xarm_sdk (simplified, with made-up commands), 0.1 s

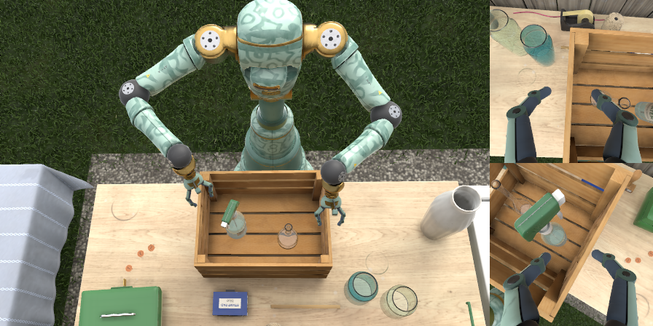R 435 -205 1144, 42 26 -87, 54 -84 0, 44, tips 0 -28 96, 0 27 97. L 503 164 1127, 57 0 -82, 0 -100 0, 44, tips 0 28 97, 0 -27 97. Camera 877 10 2382, -41 -7 -91, -2 100 -7
right.set_servo_cartesian([434.6, -204.8, 1143.7, 179.8, -29.8, 32.5])
right.set_gripper_position(452)
right.move_thumb(0.0, -27.9, 96.0)
right.move_index(0.0, 27.3, 96.9)
left.set_servo_cartesian([503.0, 163.7, 1126.8, 179.9, -35.0, -0.2])
left.set_gripper_position(447)
left.move_thumb(0.0, 27.7, 96.6)
left.move_index(0.0, -27.0, 96.8)

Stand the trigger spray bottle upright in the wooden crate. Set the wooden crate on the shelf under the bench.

right.set_servo_cartesian([434.7, -214.4, 1137.3, 180.0, -35.6, 17.9])
right.set_gripper_position(451)
right.move_thumb(0.0, -28.2, 96.0)
left.set_servo_cartesian([503.0, 163.6, 1126.9, 179.9, -35.0, -0.2])
left.set_gripper_position(449)
left.move_thumb(0.0, 27.3, 96.6)
left.move_index(0.0, -27.3, 96.9)
